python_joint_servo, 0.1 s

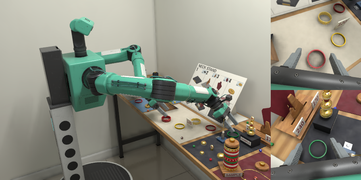R joints 102 64 -123 87 -129 66 97, 666 -621 53, 36 -56 -74, -84 -54 0, 75. L joints 96 -15 -110 98 -133 64 94, 460 -281 56, 53 -40 -75, -60 -80 -1, 75. Torso joints 562. Base. Camera -236 -1471 732, 36 86 -36, 91 -42 -7
right.servo_j([1.772, 1.120, -2.141, 1.525, -2.259, 1.151, 1.692])
right.gripper.move(0.075)
left.servo_j([1.672, -0.254, -1.922, 1.716, -2.327, 1.109, 1.638])
left.gripper.move(0.075)
torso.move(0.562)
base.move(0.000, 0.000, 0.000)

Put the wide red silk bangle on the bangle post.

left.servo_j([1.668, -0.258, -1.925, 1.712, -2.332, 1.109, 1.640])
